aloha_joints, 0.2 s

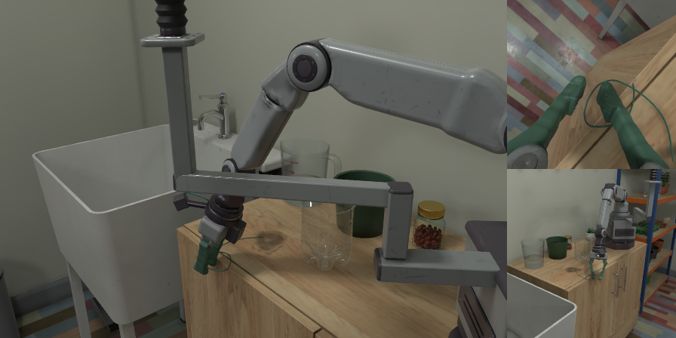R joints -62 75 74 21 10 150, 252 511 10, 11 35 -93, 95 -31 0, 17. Camera -526 299 519, 92 13 -37, 13 -99 -3
[-1.088, 1.301, 1.297, 0.370, 0.183, 2.618, 0.17]

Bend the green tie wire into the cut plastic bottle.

[-1.082, 1.299, 1.300, 0.380, 0.184, 2.603, 0.17]
